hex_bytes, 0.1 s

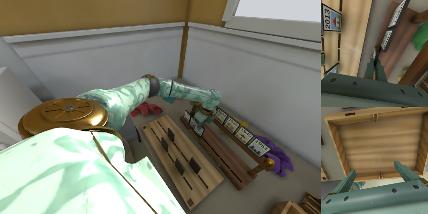R 450 424 -186, 1 100 0, 61 0 -79, 110. L 231 523 397, -1 100 -1, 84 1 55, 7. Base. Camera 1405, 0 68 73, 100 0 0

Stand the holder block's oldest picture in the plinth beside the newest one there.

80080080080080080000D7F58077FA80D80182EFFF800800800
